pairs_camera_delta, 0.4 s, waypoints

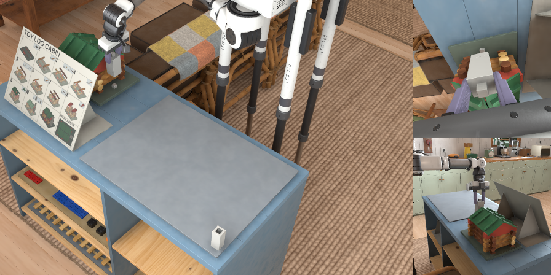R -356 -307 1971, -18 51 84, -65 59 -49, 39. Base. Camera 1360, 5 -71 -70

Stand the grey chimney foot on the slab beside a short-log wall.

position x=-2 y=+42 z=+40 rotation rx=-0.1 ry=-0.1 rz=+0.1 grip=-39 | base forward=+0 left=+0 turn_left=+0.0
